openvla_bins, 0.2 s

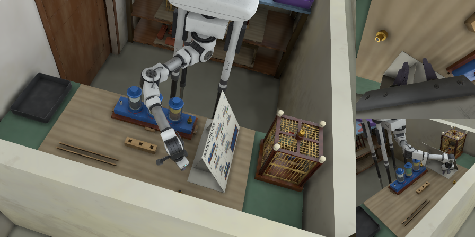R 13 221 1492, 14 47 87, -58 -67 46, 36. Base. Camera 1446, 7 -60 -80

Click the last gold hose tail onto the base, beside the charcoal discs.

128 149 115 124 145 153 84 128 128 128
